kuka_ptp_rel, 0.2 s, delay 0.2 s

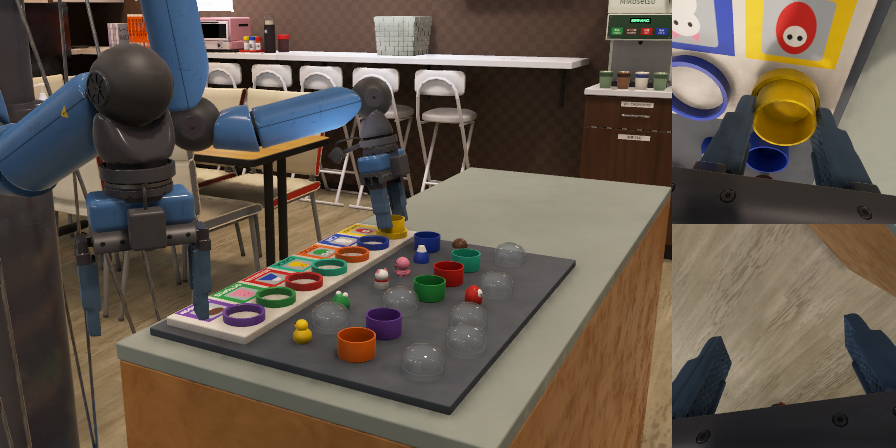R joints 5 16 99 0 -115 29, 515 -251 940, 0 0 -100, 56 83 0, 94. L joints 41 0 103 8 -94 -40, 395 450 858, 21 0 -98, -1 100 0, 47. Torso joints 737. Base. Camera 1062 -729 1226, -54 80 -27, 83 56 -1

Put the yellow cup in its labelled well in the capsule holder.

L: PTP_REL {A1 0.01, A2 0.00, A3 -0.07, A4 0.00, A5 0.07, A6 -0.02}
L: GRIP(61.1)
